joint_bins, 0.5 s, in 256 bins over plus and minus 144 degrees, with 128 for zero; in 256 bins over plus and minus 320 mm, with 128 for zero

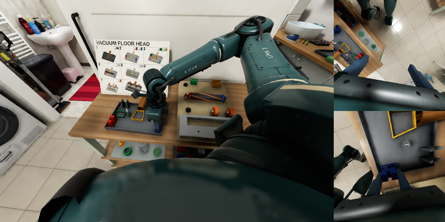R joints 105 48 -116 127 -91 72 29, 355 -176 900, 1 0 -100, 74 -67 1, 39. L joints 140 48 -109 110 -53 98 -121, 364 203 1162, 0 0 -100, 0 100 0, 110. Torso joints 376. Base. Head -34 49. Camera 94 -44 1301, 55 -37 -75, -57 -82 0

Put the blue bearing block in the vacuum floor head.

127 128 128 128 127 127 128 70 128 128 128 128 128 128 128 255 128 128 128 128 128 128
